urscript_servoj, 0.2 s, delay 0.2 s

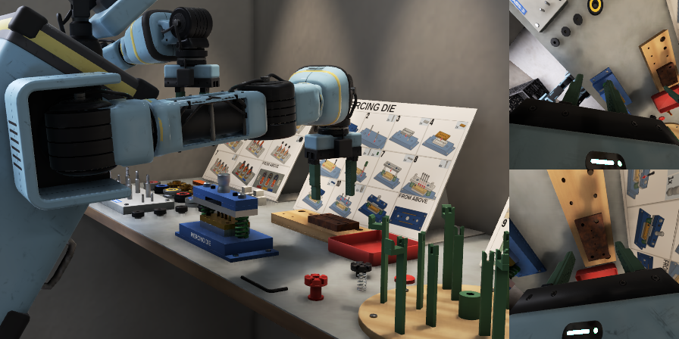R joints 126 -7 -90 36 92 -93 -50, 651 2 93, 1 -1 -100, 100 6 1, 75. L joints 142 51 -82 114 -68 106 -68, 433 234 231, 0 0 -100, 70 -71 0, 40. Torso joints 329. Base. Camera -185 -1345 384, 43 89 -15, 90 -44 0
servoj([2.2022, -0.1170, -1.5635, 0.6306, 1.5984, -1.6221, -0.8778]) # right
rq_move(82) # right
servoj([2.4835, 0.8946, -1.4288, 1.9950, -1.1878, 1.8436, -1.1925]) # left
rq_move(161) # left
set_torso([0.329])
set_base([0.000, 0.000, 0.0000])

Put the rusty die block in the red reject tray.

servoj([2.1576, -0.1169, -1.5690, 0.6354, 1.5731, -1.5865, -0.8881]) # right
set_base([0.000, 0.000, 0.0001])
